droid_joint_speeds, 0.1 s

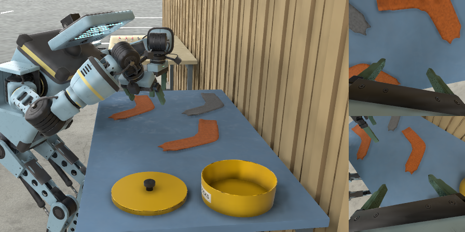R joints 120 38 -48 83 104 -100 -37, 581 -186 231, 6 58 -81, 100 -6 3, 110. L joints 144 31 -88 102 109 -98 73, 485 119 168, 0 0 -100, 0 -100 0, 110. Torso joints 285. Base. Camera 1153 -1357 642, -35 87 -34, 93 38 1

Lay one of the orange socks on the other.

[0.35, -0.44, -0.76, -0.38, -0.02, 0.06, 0.60, 0.00, -0.01, 0.01, 0.00, 0.01, 0.00, 0.01, 0.00, 0.00, 0.003, 0.000, 0.000, 0.00]
